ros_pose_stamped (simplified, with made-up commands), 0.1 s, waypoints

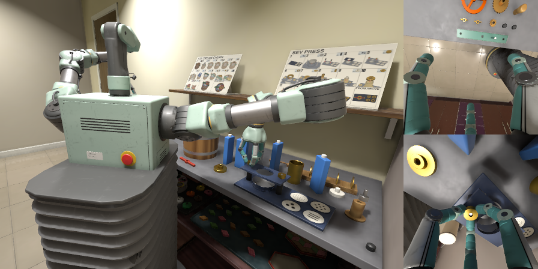R 183 -459 897, 0 1 -100, -47 -88 0, 22, tips 0 -19 146, 16 10 146, -16 9 146. L 559 291 1095, 0 0 -100, 0 -100 0, 142, tips 0 82 147, 71 -41 147, -71 -41 147. Base. Camera -539 -323 1213, 95 10 -28, 11 -99 4
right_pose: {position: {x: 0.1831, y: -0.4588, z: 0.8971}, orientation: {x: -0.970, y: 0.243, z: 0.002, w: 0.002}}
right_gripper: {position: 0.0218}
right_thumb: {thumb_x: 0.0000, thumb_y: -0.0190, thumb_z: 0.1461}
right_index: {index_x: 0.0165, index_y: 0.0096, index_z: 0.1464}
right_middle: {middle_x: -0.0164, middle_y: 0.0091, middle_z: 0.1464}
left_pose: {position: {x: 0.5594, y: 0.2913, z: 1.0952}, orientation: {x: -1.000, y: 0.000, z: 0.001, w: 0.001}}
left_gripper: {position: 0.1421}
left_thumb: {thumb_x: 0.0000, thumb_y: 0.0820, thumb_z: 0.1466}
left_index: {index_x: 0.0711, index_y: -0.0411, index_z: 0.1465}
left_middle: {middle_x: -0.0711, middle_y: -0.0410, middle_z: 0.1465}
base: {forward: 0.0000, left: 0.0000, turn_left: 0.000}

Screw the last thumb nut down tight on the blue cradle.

right_pose: {position: {x: 0.1834, y: -0.4597, z: 0.8975}, orientation: {x: -0.780, y: 0.626, z: 0.000, w: -0.001}}
right_gripper: {position: 0.0082}
right_thumb: {thumb_x: 0.0000, thumb_y: -0.0092, thumb_z: 0.1420}
right_index: {index_x: 0.0028, index_y: 0.0022, index_z: 0.1394}
right_middle: {middle_x: -0.0032, middle_y: 0.0012, middle_z: 0.1395}
left_pose: {position: {x: 0.5597, y: 0.2913, z: 1.0950}, orientation: {x: -1.000, y: 0.000, z: 0.001, w: 0.000}}
base: {forward: 0.0001, left: -0.0001, turn_left: 0.000}
